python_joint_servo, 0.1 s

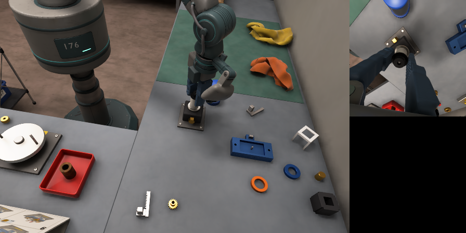R joints -22 58 70 0 51 115, 671 254 900, 0 0 -100, 100 -6 0, 33. Torso joints 248. Camera 1029 -79 1390, -53 36 -77, 50 86 6
arm.servo_j([-0.377, 1.018, 1.225, -0.001, 0.892, 2.005])
arm.gripper.move(0.033)
torso.move(0.248)

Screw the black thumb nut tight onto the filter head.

arm.servo_j([-0.377, 1.016, 1.227, -0.001, 0.892, 2.013])
arm.gripper.move(0.064)
